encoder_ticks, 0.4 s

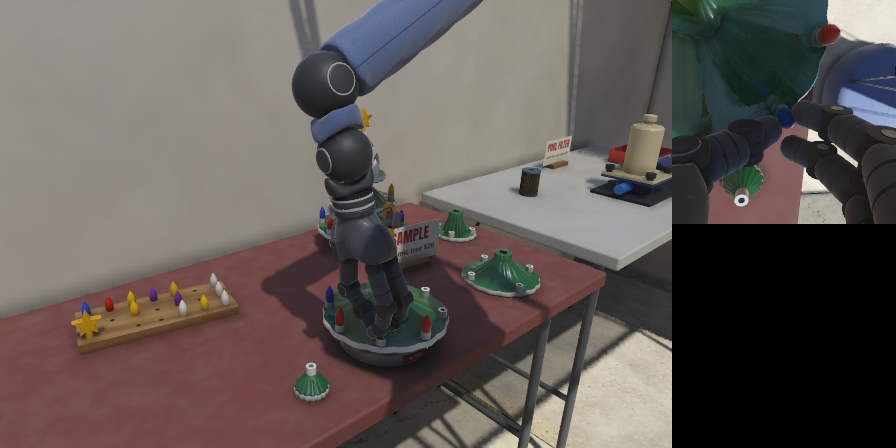R joints 84 64 -118 119 -69 -9 -5, 480 -422 840, -20 -1 -98, -82 55 16, 2, tips 0 -13 176, 15 15 178, -15 8 176. Torso joints 837. Base. Camera 337 239 1268, 28 -89 -37, -95 -30 0
3005,2781,710,3399,1261,1944,1995,2,0,-13,176,15,15,178,-15,8,176,837,0,0,2048

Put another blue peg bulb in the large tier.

3001,2779,710,3396,1264,1942,1994,0,0,-7,173,15,7,175,-15,9,176,837,0,0,2048
